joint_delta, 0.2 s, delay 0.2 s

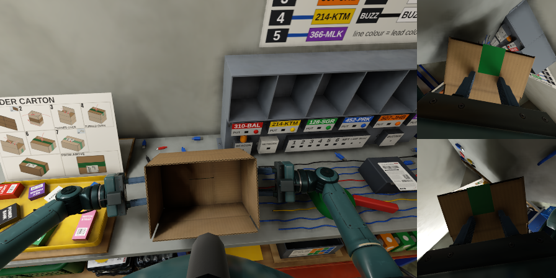R joints 18 17 -7 64 101 -87 30, 467 -128 131, 7 99 -14, -63 -6 -78, 52. L joints 16 44 -39 76 142 -58 18, 443 165 130, 24 -96 -12, 64 6 77, 50. Torso joints 484. Base. Head 0 44. Camera 112 0 656, 72 0 -70, 0 -100 0

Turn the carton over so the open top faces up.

R519519450491488511729501 L563520407489506516730501 B500500500
